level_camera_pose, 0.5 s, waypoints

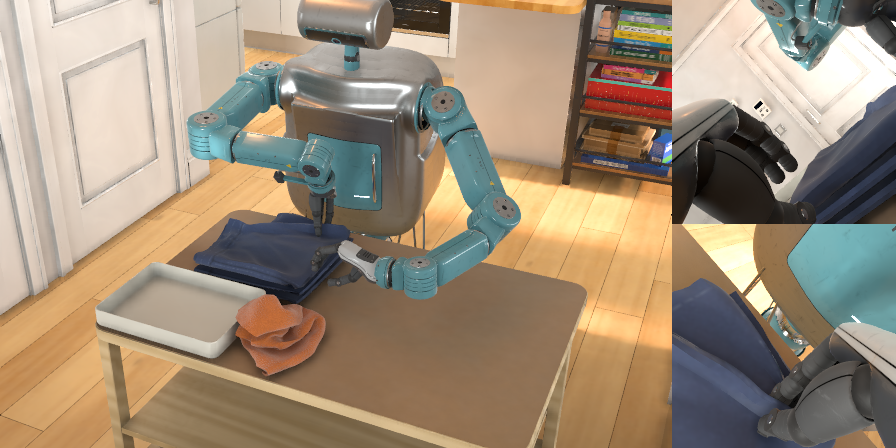R -38 971 1791, -5 99 -16, 29 17 94, 1, tips 15 36 126, 20 51 126, 4 53 126. L -22 955 1564, -68 67 31, 60 75 -28, 30, tips 15 -24 124, 21 -69 125, 4 -69 126. Base. Camera 1829, 0 47 88, 100 0 0
R490743698495599484529517594001t500500500i500500500m500500500 L495739641432567531560575472030t500500500i500500500m500500500 B500500500

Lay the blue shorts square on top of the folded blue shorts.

R491740698495599484529517594000t501519494i500490496m500494497 Lt500501500
